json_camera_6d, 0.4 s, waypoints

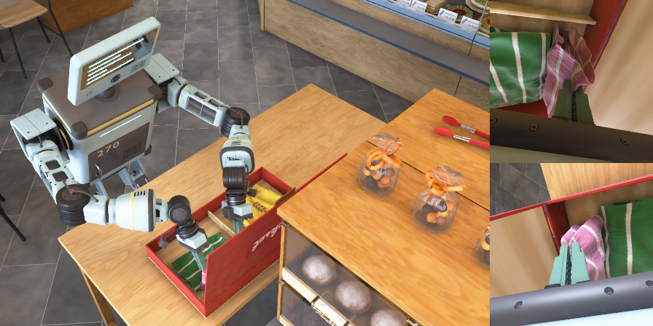R -135 324 1520, 30 88 36, -59 -12 80, 4. L -20 248 1598, 6 97 23, 60 15 -78, 3. Base. Camera 1433, -2 -72 -69
{"right": {"position": [-0.135, 0.324, 1.520], "rotation": [-0.746, 0.456, -0.486, -0.593, -0.123, 0.796], "gripper": 0.004}, "left": {"position": [-0.020, 0.248, 1.598], "rotation": [0.795, -0.189, 0.576, 0.603, 0.147, -0.784], "gripper": 0.003}, "base": [0.000, 0.000, 0.000]}

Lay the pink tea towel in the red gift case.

{"right": {"position": [-0.195, 0.321, 1.608], "rotation": [-0.748, 0.455, -0.484, -0.624, -0.231, 0.747], "gripper": 0.003}, "left": {"position": [-0.081, 0.243, 1.685], "rotation": [0.776, -0.195, 0.600, 0.631, 0.251, -0.734], "gripper": 0.002}, "base": [0.000, 0.000, 0.000]}
